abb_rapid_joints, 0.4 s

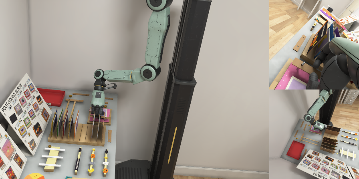R joints 26 -7 82 39 -95 -117, 339 16 40, 0 12 -99, 6 99 12, 6, tips 22 38 129, 24 71 130, 8 54 76, -14 51 67. Torso joints 822. Base. Camera 326 1595 1071, -10 -88 -46, -99 5 12
MoveAbsJ [26.3,-7.4,82.3,39.5,-94.6,-116.7], vmax, fine, tool0;
g_MoveTo 5.9;
Set_thumb [22.1,37.8,129.0];
Set_index [24.1,71.4,130.4];
Set_middle [8.2,54.2,76.0];
Set_ring [-14.2,51.4,67.5];
Set_torso [822.4];
Set_base [0.0,0.0,0.0];

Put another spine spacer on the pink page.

MoveAbsJ [26.2,-6.9,80.0,39.4,-93.2,-117.7], vmax, fine, tool0;
g_MoveTo 0.0;
Set_thumb [23.0,43.8,126.6];
Set_index [24.9,65.5,128.4];
Set_middle [8.2,53.5,75.7];
Set_ring [-14.3,51.5,67.4];
Set_base [0.3,0.0,0.0];
